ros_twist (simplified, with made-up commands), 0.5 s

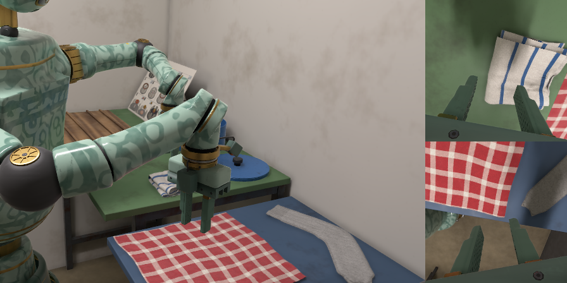R 569 -175 137, 0 0 -100, 90 -44 0, 36. L 394 295 87, 0 0 -100, 61 -79 0, 50. Base. Camera 692 -869 537, -14 94 -32, 98 17 7

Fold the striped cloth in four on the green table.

right_twist: {linear: {x: 0.000, y: 0.000, z: 0.000}, angular: {x: 0.00, y: 0.00, z: 0.00}}
right_gripper: {position: 0.036}
left_twist: {linear: {x: 0.009, y: 0.008, z: -0.068}, angular: {x: -0.11, y: -0.08, z: -0.12}}
left_gripper: {position: 0.050}
cmd_vel: {linear: {x: 0.000, y: 0.000}, angular: {z: 0.000}}
